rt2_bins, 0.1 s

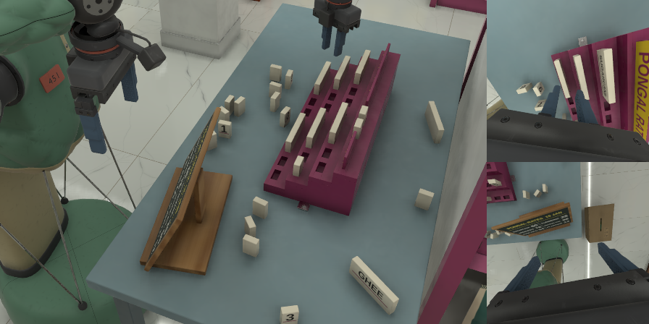R 487 -370 362, 0 0 -100, 0 -100 0, 110. L 759 256 136, 1 0 -100, 80 -60 0, 30. Base. Camera 814 -919 877, -17 69 -70, 97 24 0

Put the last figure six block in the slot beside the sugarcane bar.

0 128 128 128 128 128 128 0 113 130 124 128 128 95 185 128 128 128
